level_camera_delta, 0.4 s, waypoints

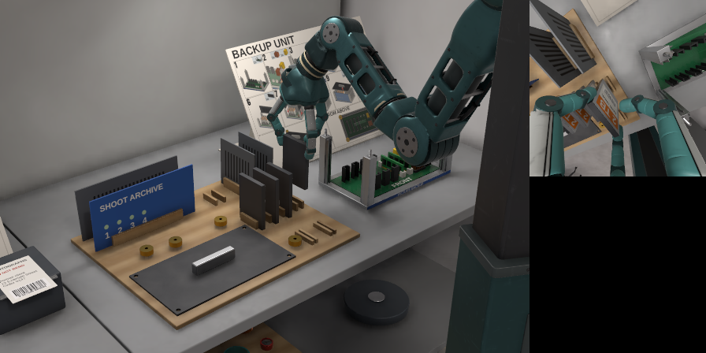R 75 669 1434, 0 100 0, 94 0 -33, 53, tips 0 -44 152, 10 6 144, -42 24 152. Base. Camera 816, 0 46 89, 100 1 0

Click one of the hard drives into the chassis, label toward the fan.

R559438531499501500485t500526493i499499499m536480487
